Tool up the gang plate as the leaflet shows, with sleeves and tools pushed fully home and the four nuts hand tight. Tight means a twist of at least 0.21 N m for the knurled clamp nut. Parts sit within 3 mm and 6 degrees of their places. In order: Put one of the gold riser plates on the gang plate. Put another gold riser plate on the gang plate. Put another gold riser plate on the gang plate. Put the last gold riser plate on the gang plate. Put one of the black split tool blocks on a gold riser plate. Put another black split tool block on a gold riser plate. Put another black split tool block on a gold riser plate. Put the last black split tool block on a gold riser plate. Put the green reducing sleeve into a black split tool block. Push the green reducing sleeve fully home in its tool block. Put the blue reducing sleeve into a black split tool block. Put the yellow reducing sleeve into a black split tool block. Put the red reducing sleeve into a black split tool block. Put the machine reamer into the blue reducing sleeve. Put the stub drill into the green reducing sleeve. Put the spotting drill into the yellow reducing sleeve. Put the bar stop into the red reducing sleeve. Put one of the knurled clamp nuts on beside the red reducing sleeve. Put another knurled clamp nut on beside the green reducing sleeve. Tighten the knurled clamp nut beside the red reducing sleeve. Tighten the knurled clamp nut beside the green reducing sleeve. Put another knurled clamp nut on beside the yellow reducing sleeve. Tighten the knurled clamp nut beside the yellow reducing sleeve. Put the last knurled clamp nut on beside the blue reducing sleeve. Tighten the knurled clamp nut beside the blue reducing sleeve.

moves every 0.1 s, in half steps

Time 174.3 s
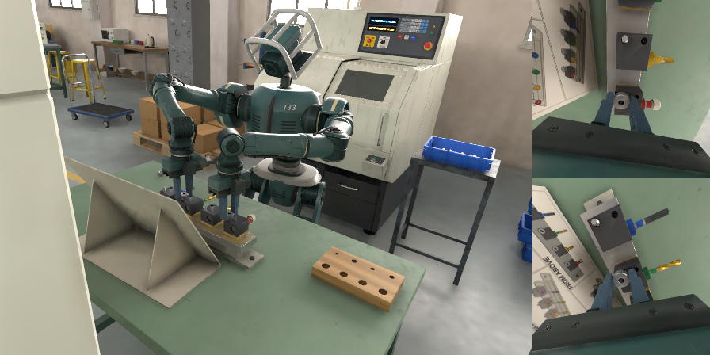C524 R443627494501600499572500570027e416561563 L481627468500600500571500571026e551580495

R500500502500404500509 L500500500500404502509
R500500502500388500500 L500500500500388500500
R500500500500386502500 L500500500500388500500
R502500500500388502500 L500500500500388500500
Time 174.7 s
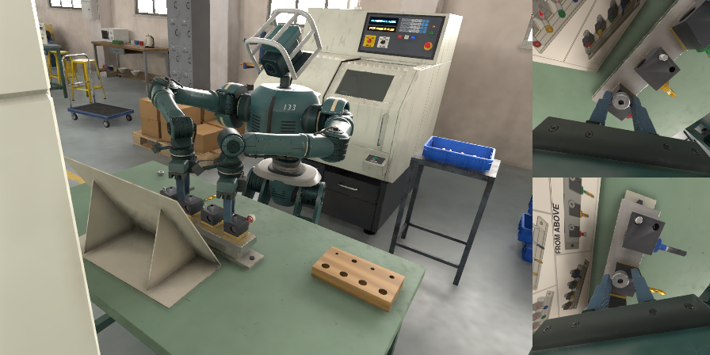C524 R443628494501600499501501600036e414564563 L481627468499600500500500600035e551581495

R500500500500386502500 L500498500500386500500
R500500498500386500500 L500498500500386500500
R500500500500388500500 L500500500500386500500
R500500500500388502500e498504502 L500500500500386500500
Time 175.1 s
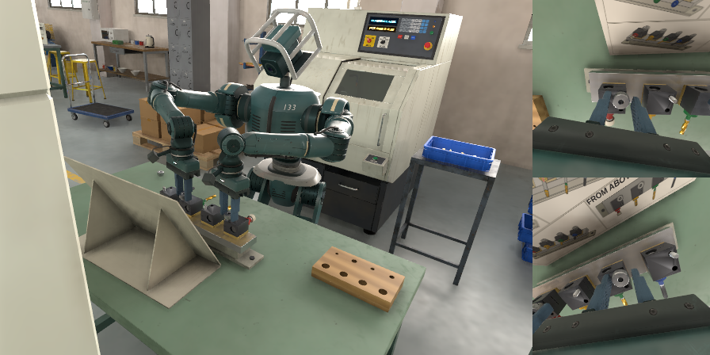C524 R443628494501600499432502574036e413567563 L481627468499600500431500573035e551580495

R500500500500386502500 L500500500500386500500
R502500498500386500500 L500500500500388500500e498494500
R500500500500388500500 L500500500500388500500
R500500500500388502500 L500502500500388500500
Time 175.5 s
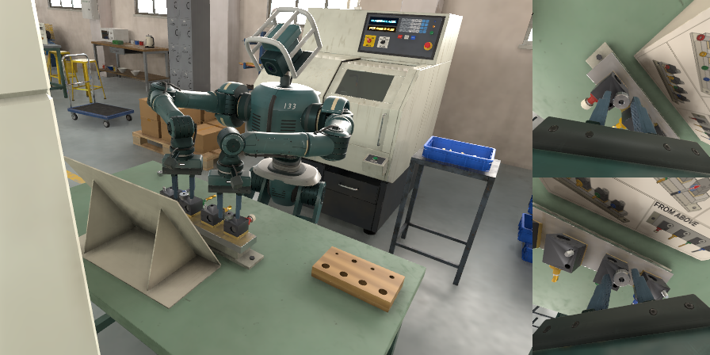C524 R443627494501600499401501486036e413568563 L481627468499600499401499484035e551579495

R500502500500386502500 L500502500500386500500
R502500498500386500500 L500500500502386500500
R500500500500386500500 L500500500502386500500
R500500500500386500500 L500500500500386500500
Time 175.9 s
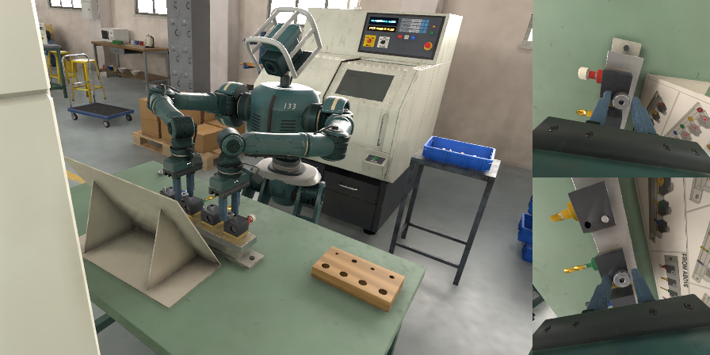C524 R443628494501600499447500415036e412571563 L481627468499600500449500414035e551580495

R500500500500396502464 L500500500500394500464
R500498500500436502500 L500500500500434500500
R500500500500486500500 L500500500500486500500
R500500502500544498500 L500500500500546500500
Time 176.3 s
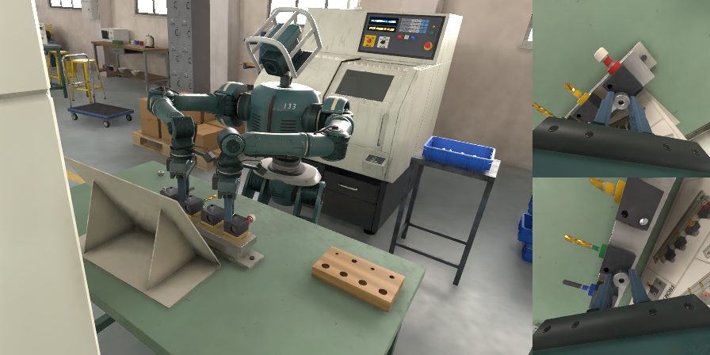C524 R443628494501600499493499400026e412572563 L481627468499600500495500400026e551580495

R500502502500590498500 L500500500500592500500
R500502502502612498500e504490501 L500500500500610500500
R500502502502616498500 L500500500500612500500e502494502
R500502502500616498500 L500500500500614500500
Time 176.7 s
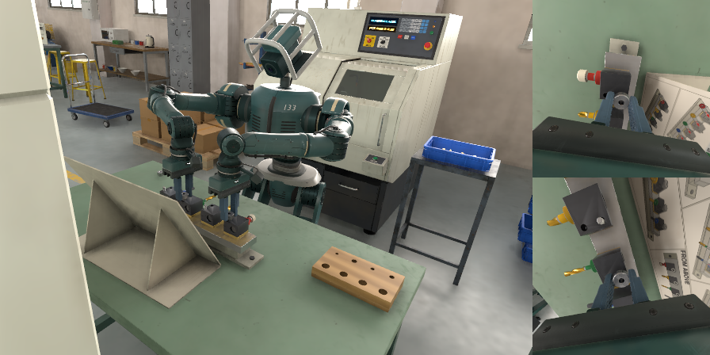C524 R443628494501600499426500432026e413571563 L481627468499600500427499432026e551579495

R499502504500616498500e502486498 L500500500498614500500
R501502504502614498500 L500500500498612500500
R501502504502614498500 L500500500500614500500
R501502504500614498500 L500500500500614500500
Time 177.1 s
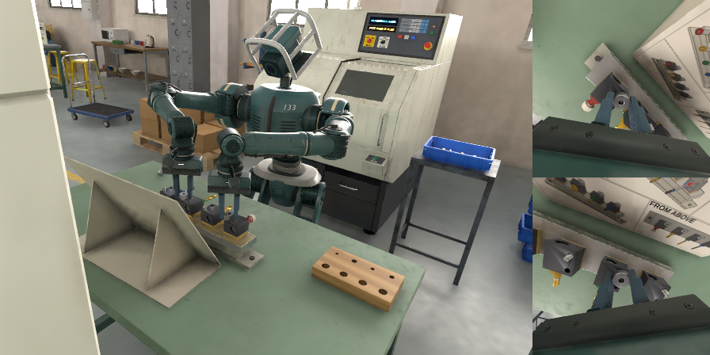C524 R443628494500600498401501512026e413568563 L481627468500600500401500512026e551579495

R501502504500616498500 L500500500498614500500
R501502504501616496500 L500500500498614500500
R501502504501614496500e504484501 L500500500500612500500
R501502504500614498500 L500500500500612500500
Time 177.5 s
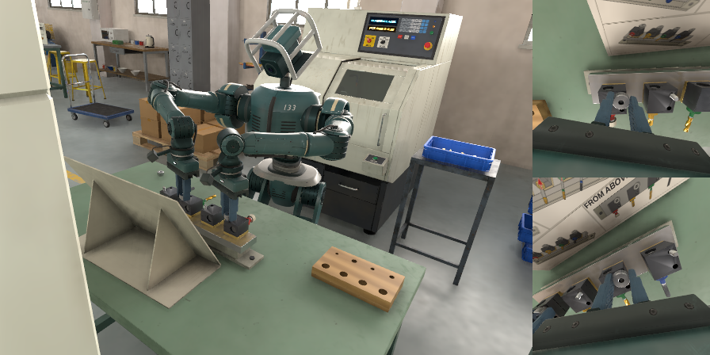C524 R443628494500600499436501577026e414566563 L481628468500600500436500577026e551579495

R501502504500616498500 L500500500500614500500
R501502504500616498500 L500500500500614500500
R501502504500616498500 L500500500500614500500
R502502502500614498500 L500500500500612500500
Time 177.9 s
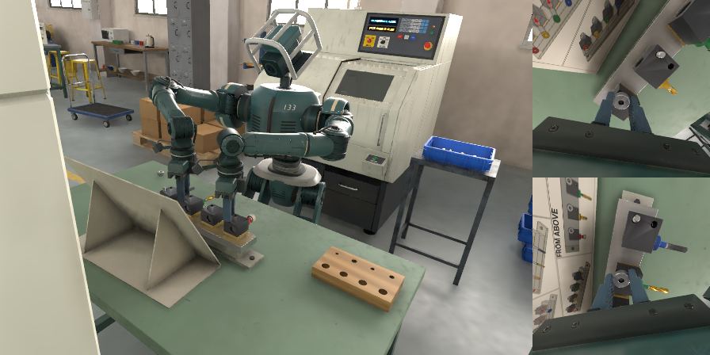C524 R443628494501600499518501598026e415563563 L481628468500600500517500598026e551580495

R502502502500606498500 L500500500500606500500
R500502502500566500500 L500500500500566500500
R500502502500526500500
hold
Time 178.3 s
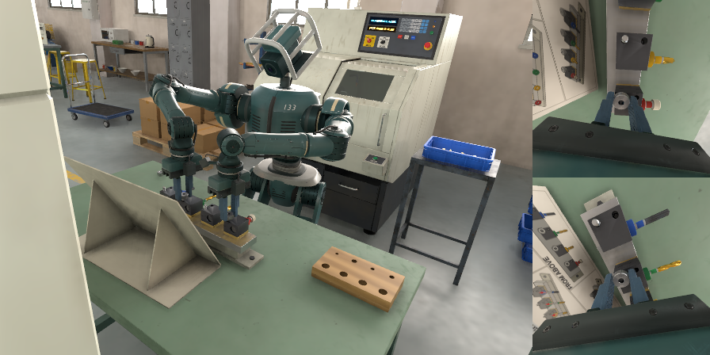C524 R443628494501600499572500570026e416562563 L481628468500600500571500571026e551580495

hold
R500502502500452500514 L500500500500452500515
R502502502500404500509 L500500500500404500510
R502502502500388500500 L500500500500388500500
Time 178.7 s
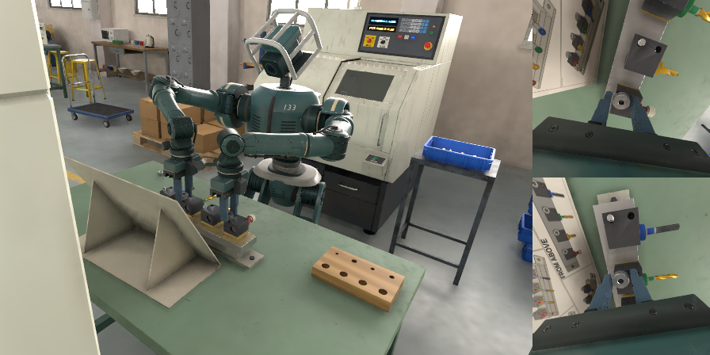C524 R443628495501600499543500590035e415563563 L481628468500600500541500591036e551580495

R500498500500388500500 L500500500500388502500
R500500500500386502500e498506500 L500500500500386500500
R500500498500386500500 L500500500500386500500
R500500498500386500500 L500500500500386500500
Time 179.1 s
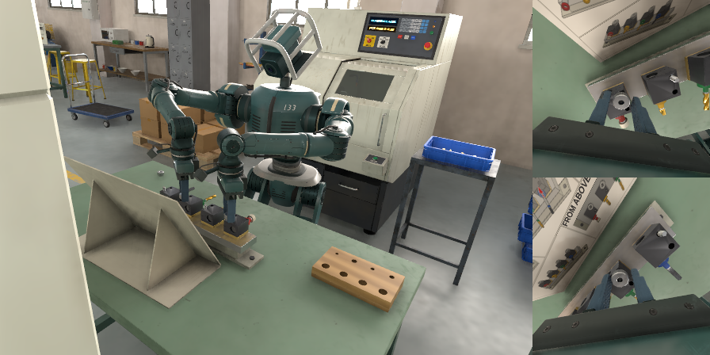C524 R443628495501600499459501591035e414565563 L481628468499600500458500591036e551580495

R500500500500386500500 L500500500500386500500
R500500500500386502500 L500500500500386500500
R500498500500386500500 L500500500500386500500
R500500500500388500500 L500500500500388500500
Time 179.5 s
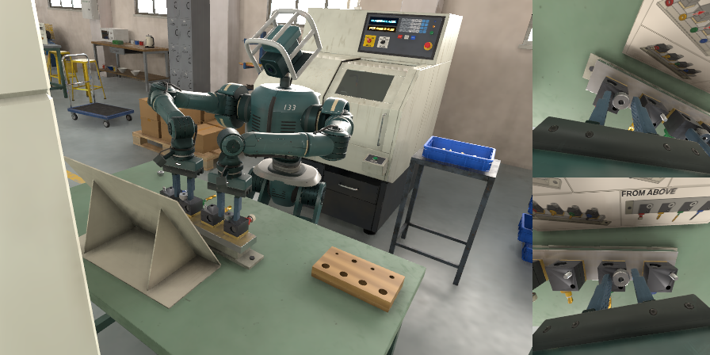C524 R443628495501600499404501528035e413569563 L481628468499600499404500526036e551579495

R500500500500388500500 L500500500500388500500
R500500500500386502500e498504502 L500500500500386500500
R500500500500386500500 L500500500500386500500
R500500500500386500500 L500500500500386500500
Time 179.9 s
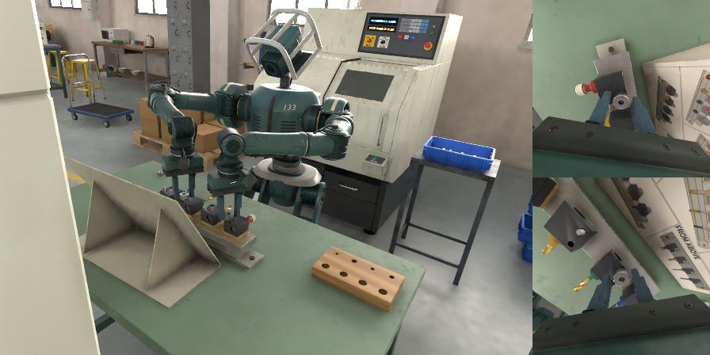C524 R443628495501600499411500454035e413570563 L481628468500600499412499453036e551579495

R500502500500388500500 L500500500500386500500
R502500498500388500500 L500500500500388502500
R500500500500394502465 L500500500500394502464
R500500500500434502500 L502500500502434500500
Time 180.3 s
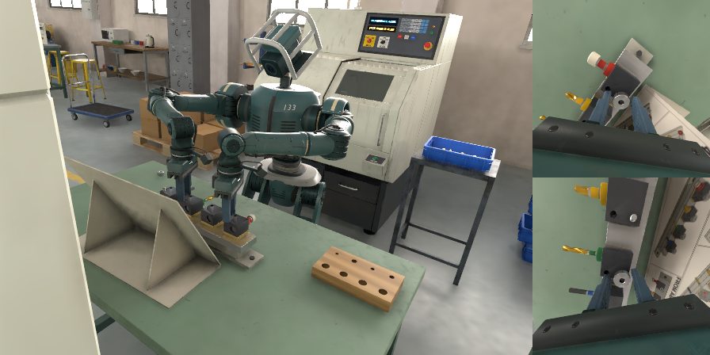C524 R443628494501600499485499401035e412573563 L481628468499600499487499401034e552579495

R500500500500486500500 L500500500502486500500
R502500502500544498500e502488500 L500500500500546500500
R500500502500590498500 L500500500500592500500
R500502502500612498500 L500500500500610500500
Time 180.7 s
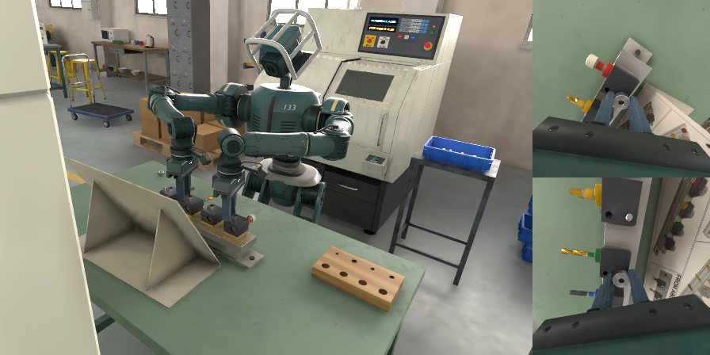C524 R443628494501600499462499408026e412571563 L481628468499600500462499408026e551579495

R500502502500616498500 L500500500498612500500
R502502502500616498500 L500500500498612500500
R501502504500616498500 L500500500498614500500
R501502504500616498500 L500500500498614500500
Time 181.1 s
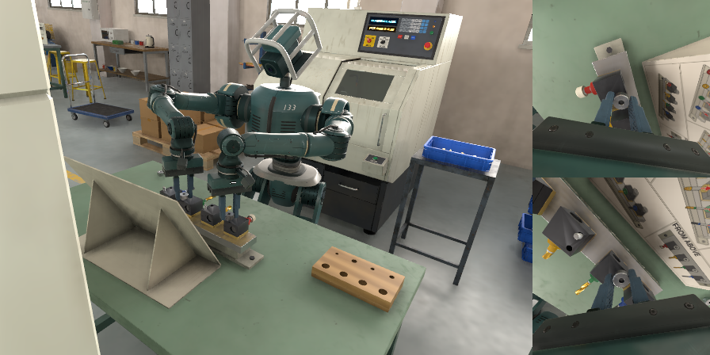C524 R443628494501600499409500460026e413570563 L481628468499600500409499458026e551580495

R501502504500616498500 L500500500500614500500
R501502504502616498500e504486501 L500500500500614500500
R501502504502616498500 L500500500500614500500
R501502504500614498500 L500500500500614500500
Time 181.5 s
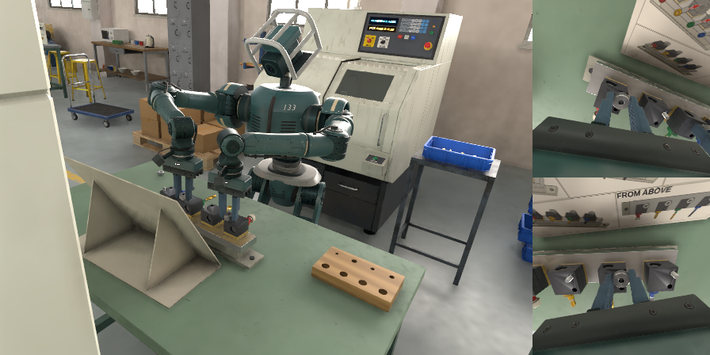C524 R443628494500600498410501543026e413567563 L481628468499600500410500543026e551580495

R501502504501616496500 L500500500500614500500
R501502504501616496500 L500500500498612500500
R501502504500616498500e504484503 L500500500498614500500
R501502504500616498500 L502500500500614500500
